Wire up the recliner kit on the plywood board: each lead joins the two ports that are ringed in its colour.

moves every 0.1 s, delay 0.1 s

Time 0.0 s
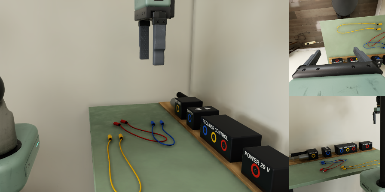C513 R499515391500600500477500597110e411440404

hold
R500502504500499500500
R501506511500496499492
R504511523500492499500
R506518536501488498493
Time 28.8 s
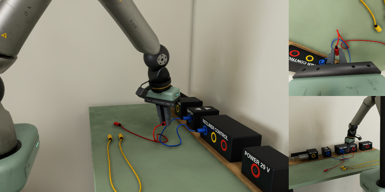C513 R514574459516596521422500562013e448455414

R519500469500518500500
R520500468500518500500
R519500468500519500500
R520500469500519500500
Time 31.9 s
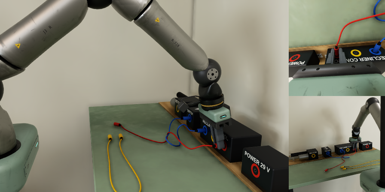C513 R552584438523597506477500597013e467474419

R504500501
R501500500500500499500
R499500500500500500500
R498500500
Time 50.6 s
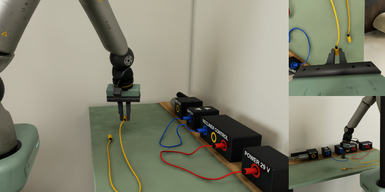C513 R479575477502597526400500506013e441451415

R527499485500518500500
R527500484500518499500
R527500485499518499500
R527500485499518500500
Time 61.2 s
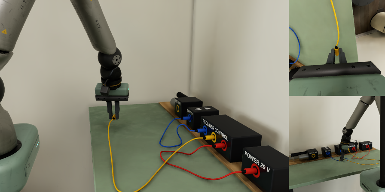C513 R469575485502597525400500510013e435449422

R523499527500518500500
R523500527500518500500
R522500527500518500500
R522500527500518500500
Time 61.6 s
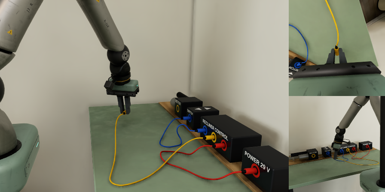C513 R478575495508597524406499534013e437451430

R522499527500518499500
R522500527500518499500
R522500527500518500500
R522500527500518500500
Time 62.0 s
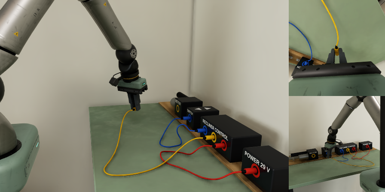C513 R487575508514597521419500558013e438456442

R522500527500518499500
R522500527500519499500
R522499527500518500500
R521500526500518500500
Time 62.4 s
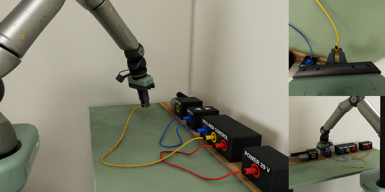C513 R497575519520597515438500578013e438462454

R522501526500518499500
R522502525501518499500
R523505520501517500500
R523509515500516500500
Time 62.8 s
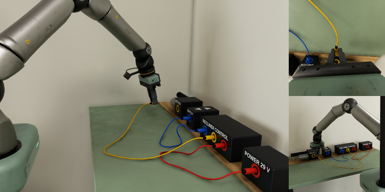C513 R507575531523597510462500592013e439472466

R519509509500512500500
R512507504500507499500
R506503501
R502501501500501500500
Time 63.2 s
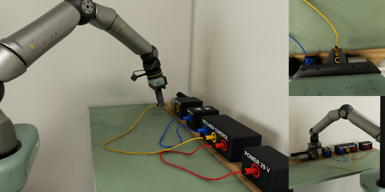C513 R514579534525597506477500597013e443482472

hold
R500500499
hold
hold
hold
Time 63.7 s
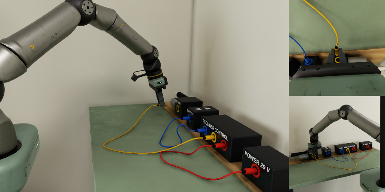C513 R514579534525597506477500597013e443482472

R506503501
R512507503
R518511504500500501500
R520511504
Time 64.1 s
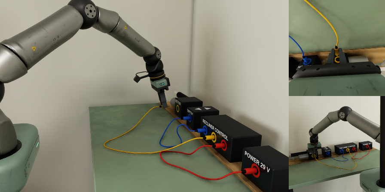C513 R517581535524597505477500597013e445485473

R520508504500500501500
R517504505
R515502504
R514500503
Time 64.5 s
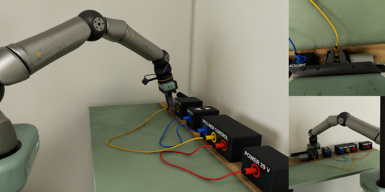C513 R526584537523597505477500597013e451494474

R513500502
R514501502
R512501502
hold
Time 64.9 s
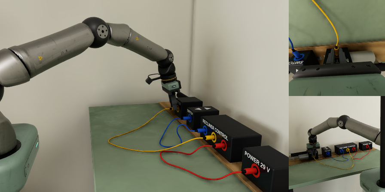C513 R528584538521598505477500597013e454500475

hold
R506500501501500498500
R503500501501500499500
R501500500
R498500499500500500500
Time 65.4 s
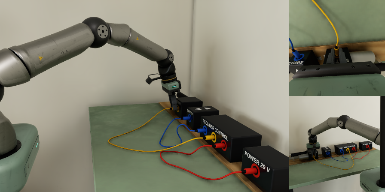C513 R528584538521598505477500597013e454500474

R498500499
hold
hold
R498500499499500501519
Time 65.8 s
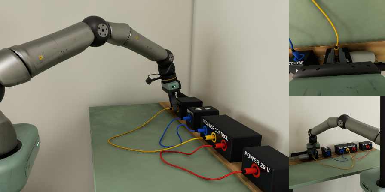C513 R528584538522598505477500597013e454499474

hold
hold
hold
R499497500
R498492499
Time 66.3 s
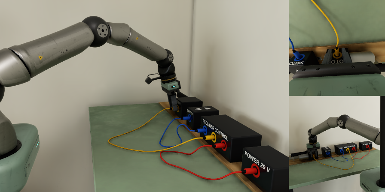C513 R528584537521598504477501597032e454499474

R494483498500500500505
R488473497
R483466497500500500517
R478463495
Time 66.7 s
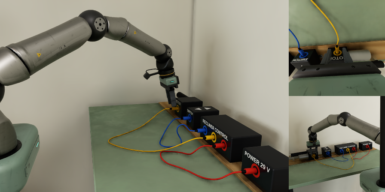C513 R525576537521598504477500597037e451493473

R475464494500500500515
R475467494
R480475496500500500505
R486484497
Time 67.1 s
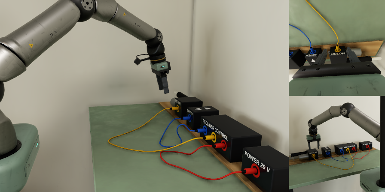C513 R515561534521598505477500597065e442478469

R492491498
hold
hold
hold
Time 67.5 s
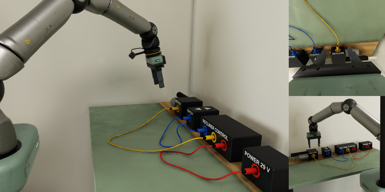C513 R511556533521598505477500597070e439473467

hold
hold
hold
hold
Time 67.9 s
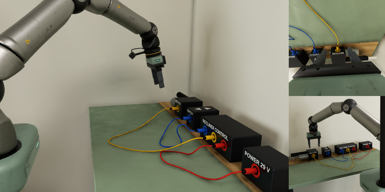C513 R511556533521598505477500597070e439473467

hold
hold
hold
hold
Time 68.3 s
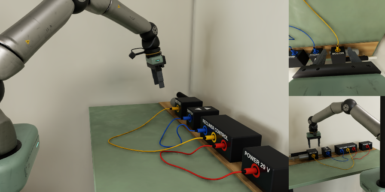C513 R511556533521598505477500597070e439473467

done
